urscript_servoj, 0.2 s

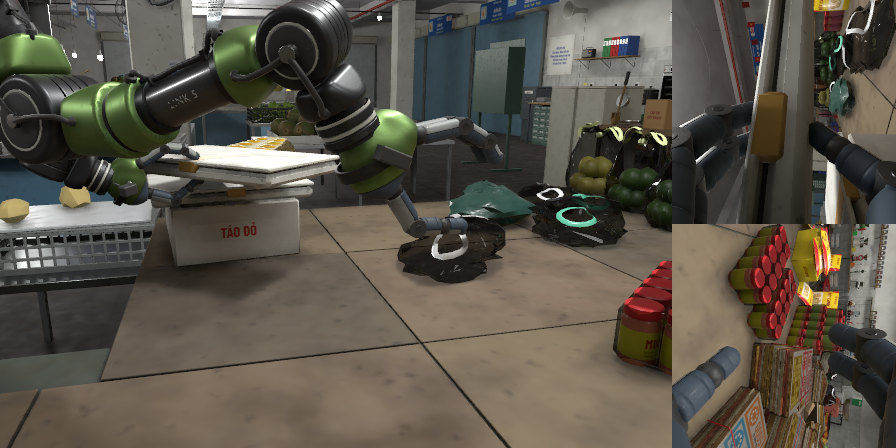R joints 37 26 83 18 -88 -39, 688 -531 270, 92 8 -37, 37 3 93, 65, tips 0 -41 145, 12 40 147, -12 40 147. L joints -76 -13 106 -58 -89 76, 385 -37 232, 99 8 14, 13 16 -98, 30, tips 0 24 143, 12 -25 146, -12 -21 146. Torso joints 622. Camera 416 -1054 380, 22 94 -25, 97 -23 0
servoj([0.6512, 0.4586, 1.4473, 0.3214, -1.5297, -0.6886]) # right
rq_move(125) # right
set_thumb([0.000, -0.041, 0.145]) # right
set_index([0.012, 0.040, 0.147]) # right
set_middle([-0.012, 0.040, 0.147]) # right
servoj([-1.3188, -0.2282, 1.8513, -1.0207, -1.5457, 1.3275]) # left
rq_move(195) # left
set_thumb([0.000, 0.024, 0.143]) # left
set_index([0.012, -0.025, 0.146]) # left
set_middle([-0.012, -0.021, 0.146]) # left
set_torso([0.622])

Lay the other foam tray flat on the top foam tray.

rq_move(124) # right
set_thumb([0.000, -0.041, 0.146]) # right
set_index([0.012, 0.041, 0.147]) # right
set_middle([-0.012, 0.041, 0.147]) # right
servoj([-1.2376, -0.1727, 1.7964, -1.0326, -1.6499, 1.3833]) # left
rq_move(225) # left
set_thumb([0.000, 0.003, 0.136]) # left
set_index([0.012, -0.006, 0.140]) # left
set_middle([-0.012, -0.001, 0.139]) # left
